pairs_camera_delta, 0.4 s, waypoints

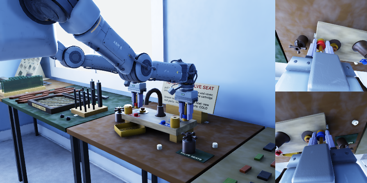R 222 113 1216, 3 97 22, 70 14 -70, 30. L 0 69 1437, 3 97 23, 70 14 -70, 30. Base. Camera 496, -4 -97 -23

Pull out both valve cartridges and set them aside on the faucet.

R: position x=+2 y=+11 z=+2 rotation rx=+0.1 ry=+0.0 rz=-0.2 grip=-11 | L: position x=-1 y=+11 z=+5 rotation rx=+0.1 ry=+0.0 rz=-0.1 grip=-11 | base forward=+0 left=+0 turn_left=+0.0
